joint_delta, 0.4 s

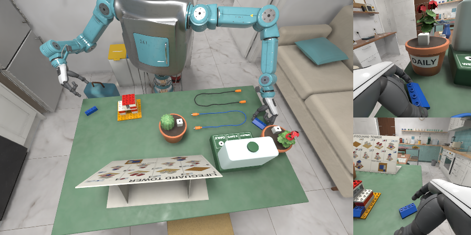R joints 13 43 11 114 76 -77 22, 453 -285 110, -6 61 -79, 99 11 1, 53, tips 15 1 125, 15 93 126, 6 44 74. L joints 58 103 -97 89 138 4 12, 373 662 17, 48 -28 -83, -53 -85 -2, 39, tips 15 -9 125, 15 -83 126, 6 -44 65. Torso joints 317. Base. Camera 892 322 756, -51 -11 -85, -24 97 1

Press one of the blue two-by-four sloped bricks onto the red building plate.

R500500500500500500500499t500500500i500500500m500500500 L386535615531538494489485t501488499i501512499m500499498 B500500500
